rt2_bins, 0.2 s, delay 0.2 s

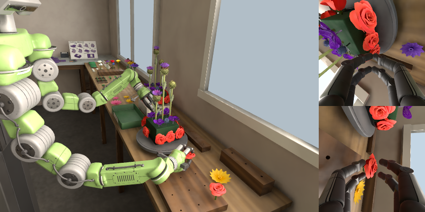R 713 -169 942, 74 61 -29, 22 19 96, 31, tips 18 -22 147, 18 25 146, -18 23 147, -18 -23 147. L 652 222 1014, 54 -47 -70, 3 84 -54, 0, tips 18 8 146, 18 -5 146, -18 -7 146, -18 6 146. Base. Camera 355 -890 1530, 26 88 -40, 96 -26 4

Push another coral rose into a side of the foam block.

0 130 130 127 128 128 128 223 128 131 128 128 126 128 128 125 128 128 130 128 128 128 128 128 128 128 255 128 128 128 128 128 128 128 128 128 128 128 128 128 128 128
